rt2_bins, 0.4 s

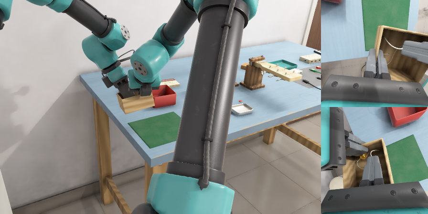R 648 -2 944, 56 27 -78, 44 -90 1, 0. L 675 50 913, 4 -50 -87, -85 -47 23, 2. Camera -230 -230 1365, 87 16 -47, 19 -98 3

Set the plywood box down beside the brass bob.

0 128 128 128 128 128 128 220 128 128 128 128 128 128 255
